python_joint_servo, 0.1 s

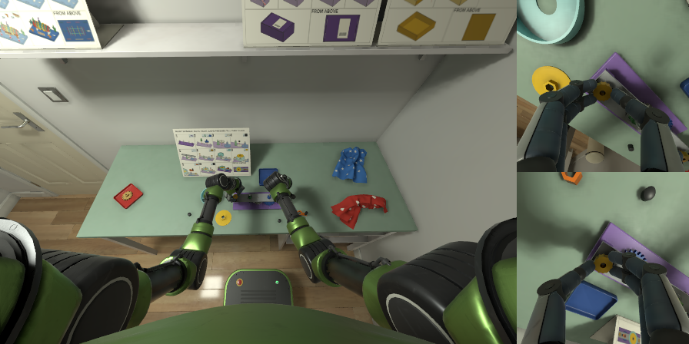R joints -20 10 72 -40 -72 -99, 540 -123 876, 1 1 -100, -63 78 0, 18, tips 0 -19 145, 12 16 146, -12 16 146. L joints -6 6 78 32 -58 124, 534 124 876, -1 1 -100, 63 -78 -1, 18, tips 0 19 144, 12 -17 146, -12 -15 146. Torso joints 803. Base. Head 0 57. Camera 104 -1 1795, 54 0 -84, 0 -100 0
right.servo_j([-0.354, 0.180, 1.261, -0.691, -1.254, -1.734])
right.gripper.move(0.018)
right.move_thumb(0.000, -0.019, 0.145)
right.move_index(0.012, 0.016, 0.146)
right.move_middle(-0.012, 0.016, 0.146)
left.servo_j([-0.107, 0.101, 1.363, 0.553, -1.012, 2.167])
left.gripper.move(0.018)
left.move_thumb(0.000, 0.019, 0.144)
left.move_index(0.012, -0.017, 0.146)
left.move_middle(-0.012, -0.015, 0.146)
torso.move(0.803)
base.move(0.000, 0.000, 0.000)
head.move(0.001, 1.000)

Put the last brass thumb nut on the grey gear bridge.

right.servo_j([-0.360, 0.320, 1.067, -0.664, -1.618, -1.209])
right.gripper.move(0.003)
right.move_thumb(0.000, -0.007, 0.141)
right.move_index(0.012, 0.007, 0.143)
right.move_middle(-0.012, 0.008, 0.144)
left.servo_j([-0.061, 0.214, 1.214, 0.700, -1.392, 1.562])
left.gripper.move(0.003)
left.move_thumb(0.000, 0.007, 0.140)
left.move_index(0.012, -0.007, 0.143)
left.move_middle(-0.012, -0.007, 0.143)
